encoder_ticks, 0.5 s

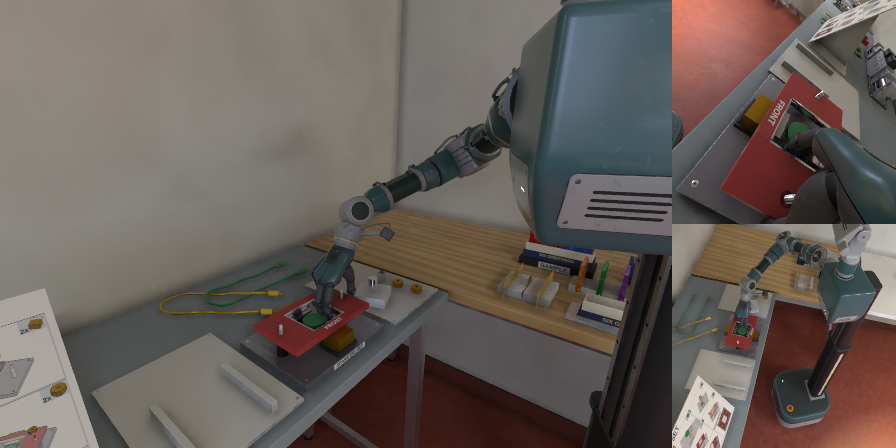R joints 33 67 -64 106 82 -44 -37, 408 -219 41, -6 -9 -99, 42 90 -11, 62, tips 15 6 124, 24 87 125, 6 80 125, -10 42 57, -22 41 52. Torso joints 855. Base. Camera 185 488 477, 29 -91 -31, -95 -30 -1
2419,2813,1324,3259,2976,1548,1629,62,15,6,124,24,87,125,6,80,125,-10,42,57,-22,41,52,855,0,0,2048

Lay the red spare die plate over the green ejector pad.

2386,2839,1342,3262,3059,1620,1539,83,15,-1,124,24,95,125,7,102,124,-10,40,63,-21,39,59,854,0,0,2047
